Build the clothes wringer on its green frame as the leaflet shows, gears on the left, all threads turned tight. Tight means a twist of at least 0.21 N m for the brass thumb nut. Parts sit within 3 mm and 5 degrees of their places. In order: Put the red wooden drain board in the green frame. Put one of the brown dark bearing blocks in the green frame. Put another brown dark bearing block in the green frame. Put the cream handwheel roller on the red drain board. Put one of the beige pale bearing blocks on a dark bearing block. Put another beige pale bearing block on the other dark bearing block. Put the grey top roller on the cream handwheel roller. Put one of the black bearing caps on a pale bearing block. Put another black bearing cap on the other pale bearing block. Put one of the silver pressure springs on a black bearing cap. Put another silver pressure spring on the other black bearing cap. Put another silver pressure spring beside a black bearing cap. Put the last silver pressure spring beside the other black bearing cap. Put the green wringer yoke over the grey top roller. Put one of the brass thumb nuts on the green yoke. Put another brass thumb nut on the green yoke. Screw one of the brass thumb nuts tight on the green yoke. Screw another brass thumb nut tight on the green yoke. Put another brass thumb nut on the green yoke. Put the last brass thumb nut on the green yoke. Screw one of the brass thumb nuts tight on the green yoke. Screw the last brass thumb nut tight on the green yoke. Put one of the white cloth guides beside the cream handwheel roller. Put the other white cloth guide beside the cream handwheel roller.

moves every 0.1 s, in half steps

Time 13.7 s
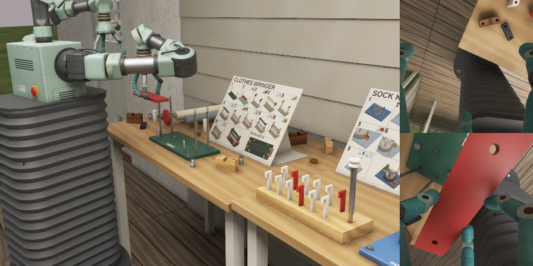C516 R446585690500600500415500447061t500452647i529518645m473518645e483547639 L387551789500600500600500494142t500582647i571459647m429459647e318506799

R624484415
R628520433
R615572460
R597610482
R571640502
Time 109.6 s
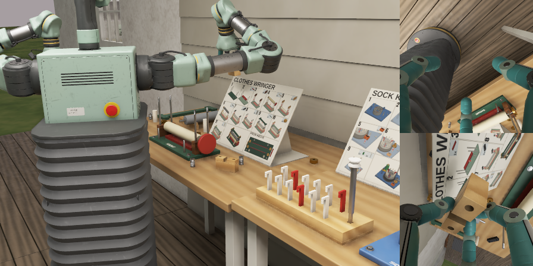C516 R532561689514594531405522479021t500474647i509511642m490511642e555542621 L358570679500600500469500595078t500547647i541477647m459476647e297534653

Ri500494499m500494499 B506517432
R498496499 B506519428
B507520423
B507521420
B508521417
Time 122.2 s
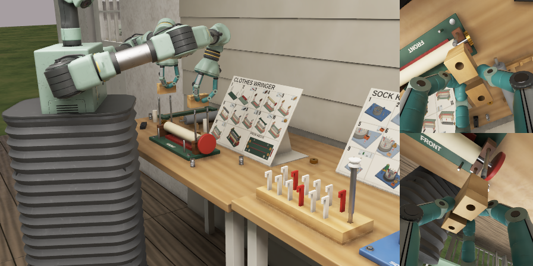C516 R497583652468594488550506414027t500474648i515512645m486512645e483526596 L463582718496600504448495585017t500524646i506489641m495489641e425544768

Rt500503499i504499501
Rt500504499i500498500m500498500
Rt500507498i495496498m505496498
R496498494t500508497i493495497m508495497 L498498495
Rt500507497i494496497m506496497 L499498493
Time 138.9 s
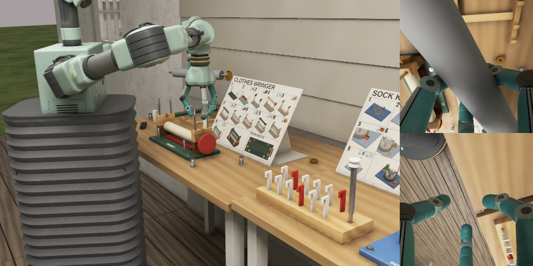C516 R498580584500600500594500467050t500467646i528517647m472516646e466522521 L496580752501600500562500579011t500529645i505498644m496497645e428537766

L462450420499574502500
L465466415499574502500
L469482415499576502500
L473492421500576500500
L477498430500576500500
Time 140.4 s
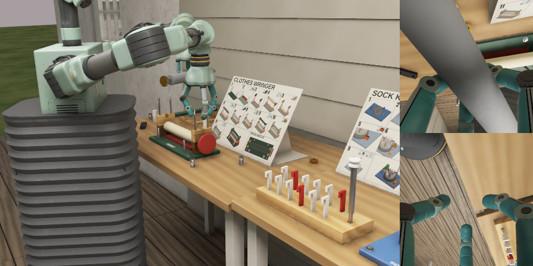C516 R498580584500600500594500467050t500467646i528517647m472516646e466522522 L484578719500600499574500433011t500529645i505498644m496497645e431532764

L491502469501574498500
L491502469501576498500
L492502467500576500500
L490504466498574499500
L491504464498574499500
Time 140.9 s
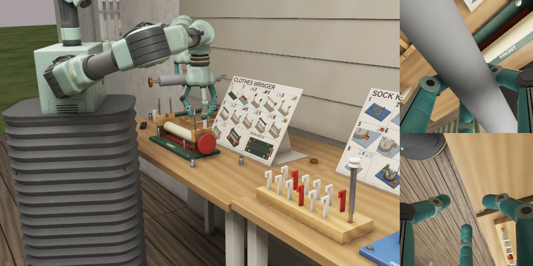C516 R498580584500600500594500467050t500467646i528517647m472516646e466522522 L483580713500600500529500404011t500529645i505498644m496497645e434531762

L491506464499574497500
L490506461499574497500e522490484
L491508460501574498500e524490483
L492506458500574500500e525486481
L491508455500574500500
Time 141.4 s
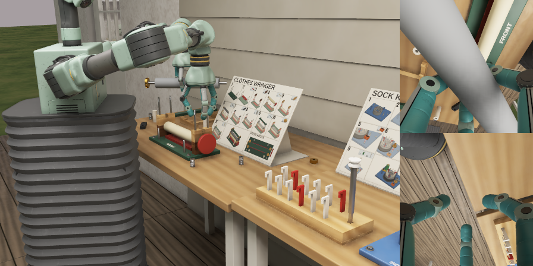C516 R498581584500600500594500467050t500467646i528517647m472516646e466522521 L482582705500600500476500403011t500529645i505498644m496497645e438529760

L491508455498574499500
L491510453498574499500
L492510453498572499500
L492510453498566499500
L492508458498558499500
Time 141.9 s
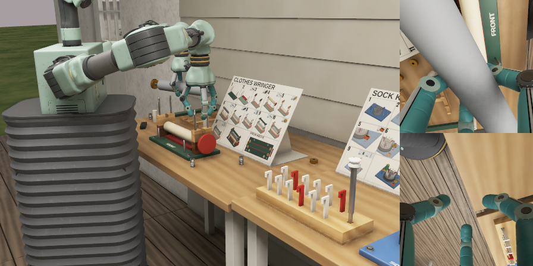C516 R498580584500600500594500467050t500467646i528517647m472516646e466522522 L481586695500600500430500429011t500529645i505498644m496497645e443528756

L493504465498546499500
L495502475500534500500
L497498485
L497496492500508500500
hold
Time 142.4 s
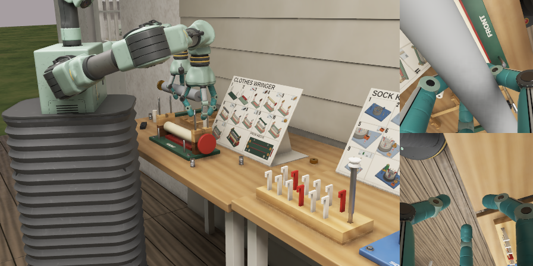C516 R498581584500600500594500467050t500467646i528517647m472516646e466522522 L480587690500600500415500447011t500529645i505498644m496497645e447527753

hold
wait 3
L497498501
hold
hold
hold
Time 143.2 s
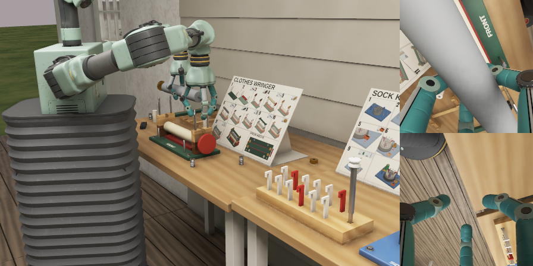C516 R498581584500600500594500467050t500467646i528517647m472516646e466522521 L480588691500600499415500447011t500529645i505498644m496497645e447528753

L496508500
L494526499
L493552501500502500500
L494572499
L496582500
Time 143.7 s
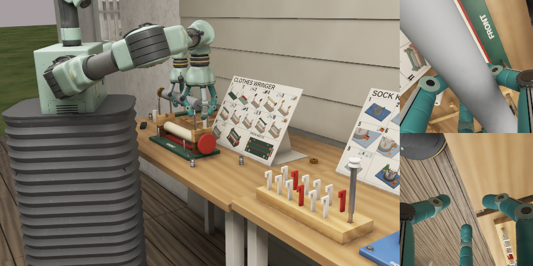C516 R498580584500600500594500467050t500467646i528517647m472516646e466522521 L480596691500600500415500448011t500529645i505498644m496497645e448532754

L496582498
L498568499498500499500
L496550498
L496526498
hold
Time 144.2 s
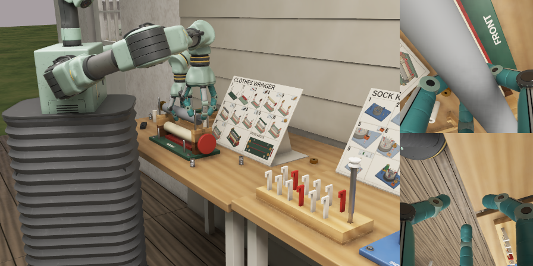C516 R498581584500600500594500467050t500467646i528517647m472516646e466522521 L479611691501600499415500448011t500529645i505498644m496497645e449540754

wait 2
L498494499
L498500499
L500504500
L498506499
L498504499
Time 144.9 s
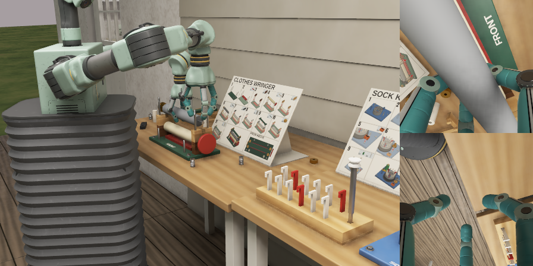C516 R498581584500600500594500467050t500467646i528517647m472516646e466522521 L480612691501600499415500448011t500529645i505498644m496497645e449541754

L498502499
L498504499
L498506499
L496508498
hold
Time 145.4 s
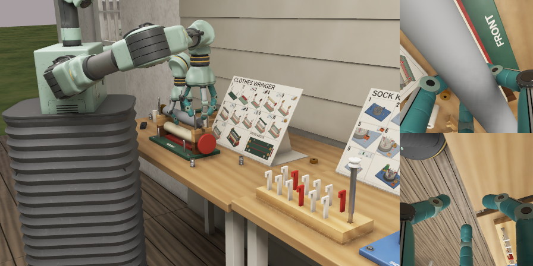C516 R498581584500600500594500467050t500467646i528517647m472516646e466522521 L480614691501600499415500448011t500529645i505498644m496497645e450543754

hold
hold
L498494499
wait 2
L498502499
L498510499
L498518499
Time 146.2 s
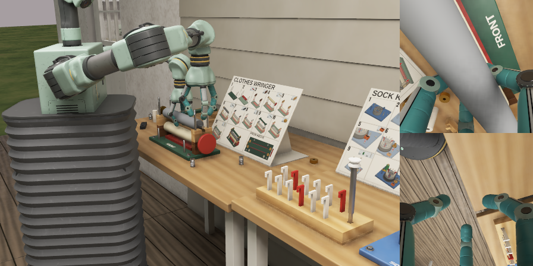C516 R498581584500600500594500467050t500467646i528517647m472516646e466522521 L480617691501600499415500448011t500529645i505498644m496497645e450544754

L498520499t500469484i466519466m536522462
L498514499t500479491i479512481m523514479
Lt500500499i509494500m492496498
L495502497499500502500t500516502i532481503m467483502
L496500498t500519502i537479502m462480502
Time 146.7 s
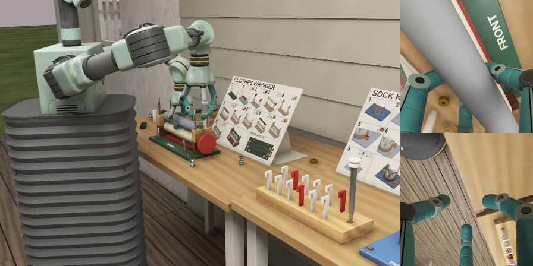C516 R498581584500600500594500467050t500467646i528517647m472516646e466522522 L480619691500600499415500448041t500538646i521487647m481488646e450546753

Lt500518502i535481501m461480500
Lt500507500i514492499m483491499
Lt500501500i503499500m496498500
Lt500498500i497502500m503502501
Lt500498500
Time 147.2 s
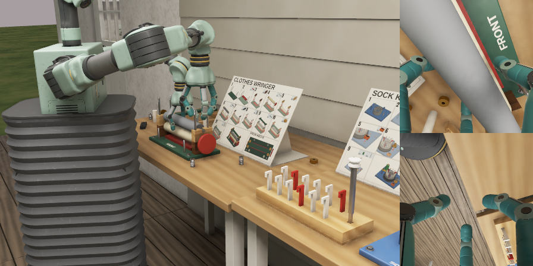C516 R498581584500600500594500467050t500467646i528517647m472516646e466522522 L480619691500600499415500448081t500548647i542476647m458476647e450546753

Lm502501500
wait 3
L498478499
L498454499
L498422499500498500500
L497398501500492500500t500501500i501500500m499500500
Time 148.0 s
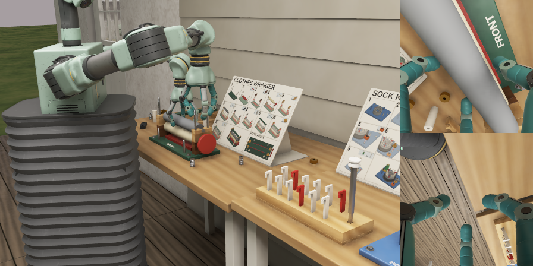C516 R498581584500600500594500467050t500467646i528517647m472516646e466522522 L480615691500600499415500447078t500547647i541476646m459477647e450542754

L491378509502462501500
L481364520503426504500i501499500m499499500
L461362541504398505500t500501500i501499500m499499500
L444366557504388505500t500502500i501499500m499499500
L430382567504392505500i501499500m499499500
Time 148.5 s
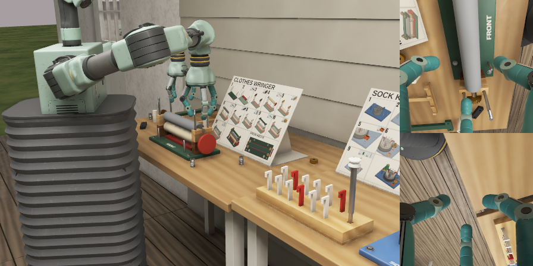C516 R498581584500600500594500467050t500467646i528517647m472516646e466522522 L475587696499600500450500413081t500549647i542476646m458476647e442530758

L428398566503400504500t500501500
L436422555503420504500
L452444541503442504500
L470470523504468502500
L487486509
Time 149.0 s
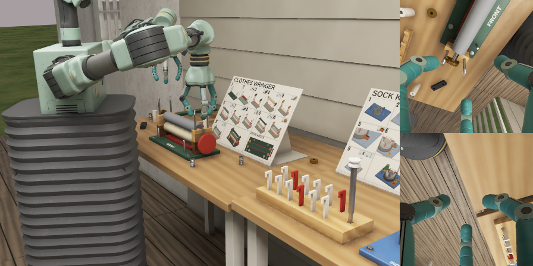C516 R498580584500600500594500467050t500467646i528517647m472516646e466522522 L463571707497600500503500400082t500549647i542475646m458475647e428527764

L495496502502496501500
hold
L498498499
hold
B500500496
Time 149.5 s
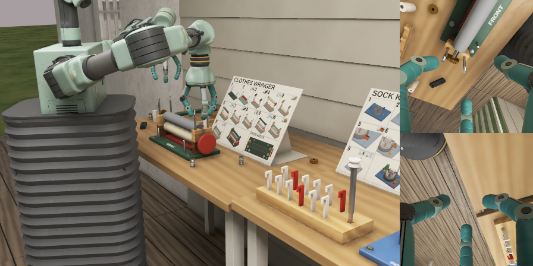C516 R498581584500600500594500467050t500467646i528517647m472516646e466522522 L463571708496600501505501400082t500549647i542475646m458475647e427527764

B498502486
B496504472
B493505456
B492506443
B490508432
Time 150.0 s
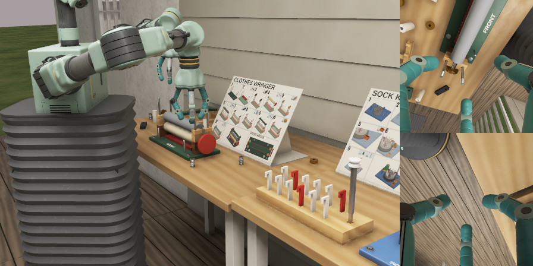C516 R489580571500600500589500454050t500467646i528517647m472516646e452522515 L470571699496600501491501400082t500549647i542475646m458475647e440527761

B489510425
B488510421
B489510420
B489509423
B490508429
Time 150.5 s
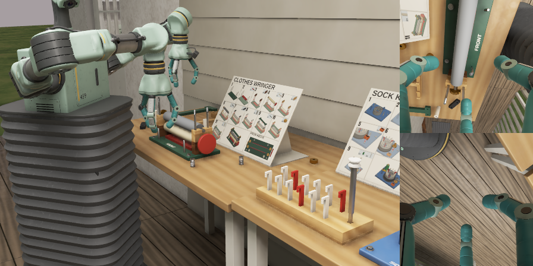C516 R464580551500600500574500433050t500467646i528517647m472516646e414522506 L480571678497600502465501406082t500549647i542475646m458475647e467527746

B491507439
B493506451
B495504465
B497502481
B499502489
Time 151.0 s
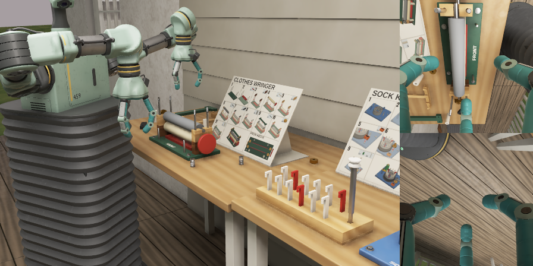C516 R451580543500600500564500423050t500467646i528517647m472516646e391522505 L483571667497600503453501412082t500549647i542475646m458475647e481527734

B498505485
B497511471
B496516456
B496521442
B494524432
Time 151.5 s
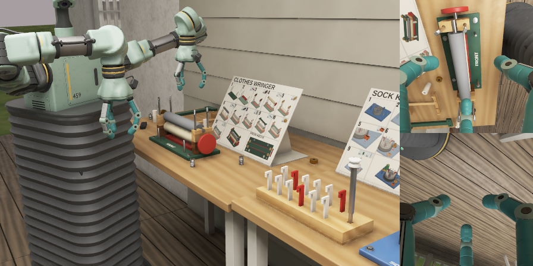C516 R441580540500600500555500417050t500467646i528517647m472516646e378522510 L487571660498600503444501417082t500549647i542475646m458475647e493527727

B494527424
B494527421
B494528421
B494526425
B495524431
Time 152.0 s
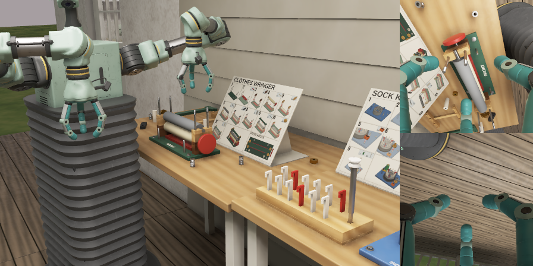C516 R415580540500600500529500404050t500467646i528517647m472516646e348522527 L494571642498600504422501437082t500549647i542475646m458475647e517527706

B495520441
B496516453
B497511468
B499506484
hold
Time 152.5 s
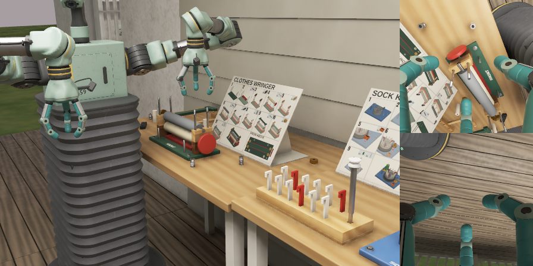C516 R404580542500600500517500401050t500467646i528517647m472516646e334522539 L495571633499600504415501447082t500549647i542475646m458475647e527527692

hold
hold
hold
hold
L499486506500484500500t500501500i501500500m499500500
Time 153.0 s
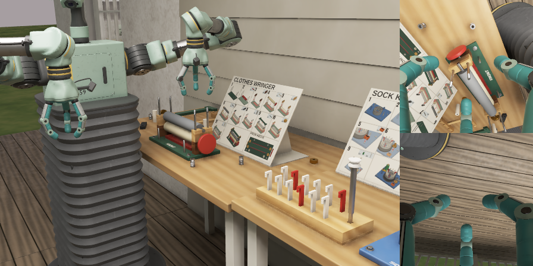C516 R404580542500600500517500402050t500467646i528517647m472516646e334522539 L495571633499600504415501447082t500549647i542475646m458475647e527527692

L501472512501466498500t500502500i502499500m498499500
L507452522504438497500
L518440531505416496500t500502500i502499500m498499500
L537432541505398494500i502499500
L558430550505390494500t500502500i502499500m498499500
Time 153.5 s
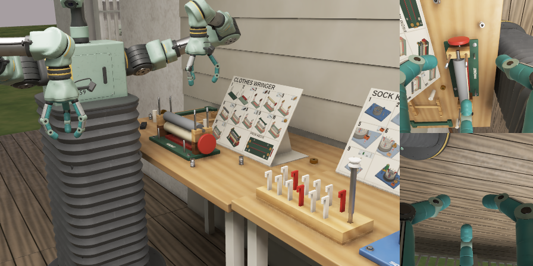C516 R404581542500600500517500402050t500467646i528517647m472516646e334522539 L499561639499600506453504412087t500552647i545474646m456474647e526525696

L579434556506388492500
L598442559506388492500t500502500i502499500m498499500e477474562
L616452559507388490500e476472560
L629460559507388490500m498499500e475470553
L642470557508390488500t500501500e478472538
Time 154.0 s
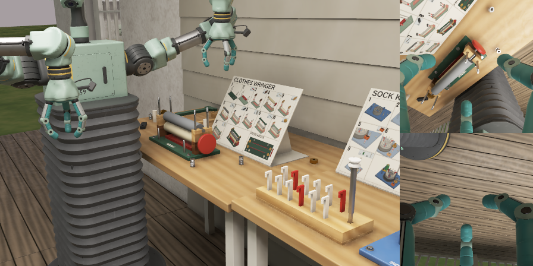C516 R405580542500600500517500402050t500467646i528517647m472516646e334522539 L518551649498600508524509403092t500554647i547473646m454473647e522521709

L650482554508394488500t500501500i501499500
L657494549506400488500t500501500
L660506543506404488500t500502500i502499500m499499500
L660518534507408486500
L658532529509412487500i502499500m498499500
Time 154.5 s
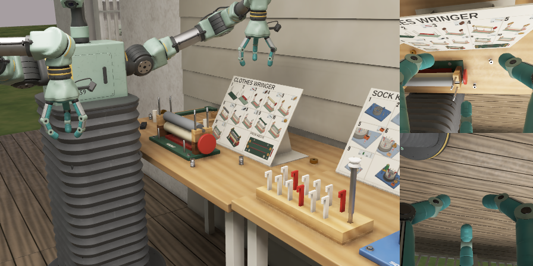C516 R405580542500600500517500402050t500467646i528517647m472516646e334522539 L551550659497599511583509445095t500556647i548472646m452472647e520518710

L655546527509412487500t500501500
L648558531507412486500t500501500m498499500
L635572544508406484500t500501500
L618584563507402481500t500502500i502499500
L590592588508398479500m499499500
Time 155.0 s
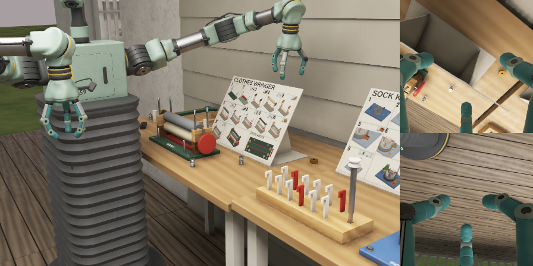C516 R405581542500600500517500402050t500467646i528517647m472516646e334522539 L581563666497599514600502509099t500557647i549471646m450471647e525523695

L563594611508396479500m499499500
L530588630507400481500t500501500
L504580641506404483500t500501500i501499500m499499500
L484568647506412483500
L470560642505420485500t500501500i501499500m498499500
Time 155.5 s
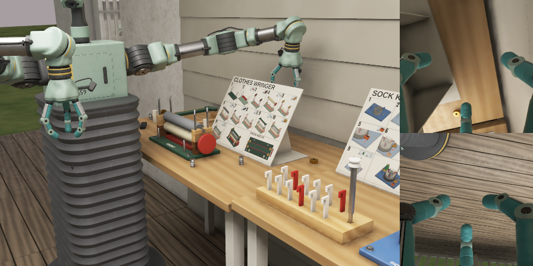C516 R405580542500600500517500402050t500467646i528517647m472516646e334522539 L589582692497599517568489572102t500559647i551470647m449470647e526537708

L469542610504440488500
L474526572504462493500m499500500
L482512545503478495500
L485508533502484496500
L485508533502484496500
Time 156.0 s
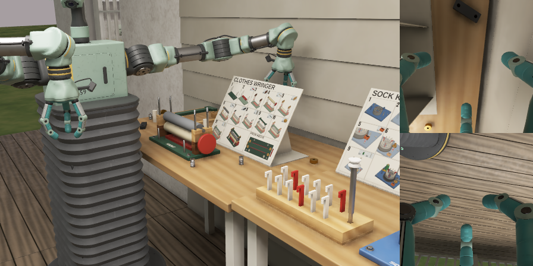C516 R405581542500600500517500402050t500467646i528517647m472516646e334522539 L585588709498598518543484589104t500560647i551470647m448470647e521545723

L484510535501484498500
L484508535501484498500
L484508537501484498500
L479510545502480496500t500501500i501500500
Re504498500 L464520578504464493500e465512559
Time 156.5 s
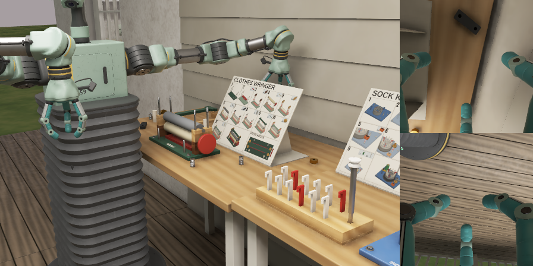C516 R405580542500600500517500402050t500467646i528517647m472516646e334522539 L582592717498598519529483594104t500560647i552470647m448470647e518549728

L453528610503452490500e447510583
L445528625504446488500e438502590
L450524616503452490500m499500500e440496577
L457518593502460492500e452492559
L468514567501470494500e466494541
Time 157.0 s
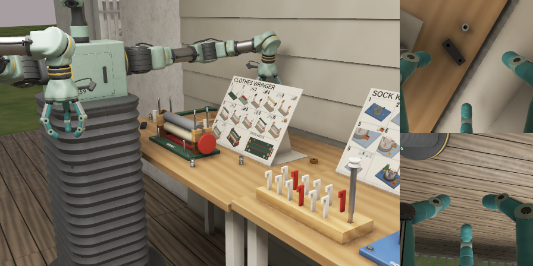C516 R404580542500600500517500402050t500467646i528517647m472516646e334522539 L572598740498598520495480598105t500560647i552470647m448470647e507550744

L480506539e482496522
hold
hold
hold
hold
Re503502499 Le501490498
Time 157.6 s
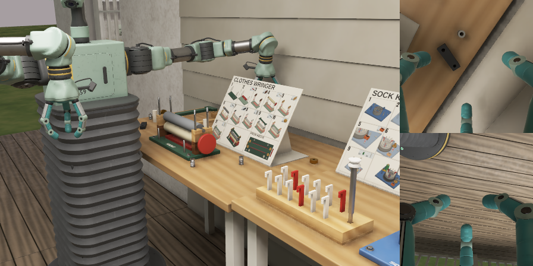C516 R405580542500600500517500402050t500467646i528517647m472516646e334522539 L571598743498598520490480597105t500560647i552470647m447470647e504549747

Le501480498
Le498468499
Le502460496
Le499462497
Le501460494
